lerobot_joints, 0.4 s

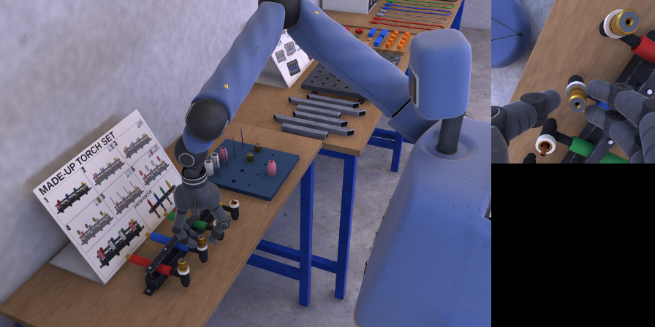R joints 123 1 -100 109 -70 28 170, 555 212 85, 0 0 -100, 87 50 0, 27, tips 0 -25 176, 15 24 178, -15 24 178. Torso joints 505. Base. Camera -79 963 998, 45 -68 -58, -86 -52 -5
{"j1.pos": 123.4, "j2.pos": 1.5, "j3.pos": -100.4, "j4.pos": 109.0, "j5.pos": -69.7, "j6.pos": 28.1, "j7.pos": 169.5, "grip.pos": 18, "thumb_x.pos": 0.0, "thumb_y.pos": -25.0, "thumb_z.pos": 176.0, "index_x.pos": 15.2, "index_y.pos": 24.4, "index_z.pos": 177.9, "middle_x.pos": -15.2, "middle_y.pos": 24.3, "middle_z.pos": 177.9, "t1.pos": 504.9, "forward.pos": 0.0, "left.pos": 0.0, "turn_left.pos": 0.0}

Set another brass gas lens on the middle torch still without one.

{"j1.pos": 125.5, "j2.pos": 1.8, "j3.pos": -99.7, "j4.pos": 108.3, "j5.pos": -70.1, "j6.pos": 30.6, "j7.pos": 168.8, "grip.pos": 14, "thumb_x.pos": 0.0, "thumb_y.pos": -22.0, "thumb_z.pos": 175.0, "index_x.pos": 15.2, "index_y.pos": 21.1, "index_z.pos": 176.9, "middle_x.pos": -15.2, "middle_y.pos": 21.3, "middle_z.pos": 176.9, "t1.pos": 506.1, "forward.pos": 0.0, "left.pos": 0.0, "turn_left.pos": 0.0}
